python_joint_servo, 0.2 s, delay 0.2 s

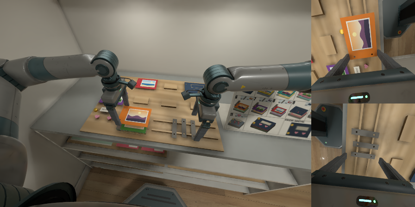R joints 97 36 -97 130 -88 84 3, 451 -129 63, 1 0 -100, 100 0 1, 128. L joints 88 51 -84 131 93 -94 -10, 456 225 82, 0 0 -100, -100 1 0, 109. Torso joints 603. Base. Head 9 47. Camera 134 12 528, 67 10 -73, 15 -99 0
right.servo_j([1.688, 0.630, -1.697, 2.269, -1.544, 1.468, 0.057])
right.gripper.move(0.128)
left.servo_j([1.542, 0.889, -1.458, 2.295, 1.615, -1.646, -0.172])
left.gripper.move(0.109)
torso.move(0.603)
base.move(0.000, 0.000, 0.000)
head.move(0.150, 0.819)

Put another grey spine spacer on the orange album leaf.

right.servo_j([1.641, 0.625, -1.724, 2.267, -1.608, 1.450, 0.066])
left.servo_j([1.514, 0.922, -1.466, 2.311, 1.584, -1.629, -0.187])
left.gripper.move(0.100)
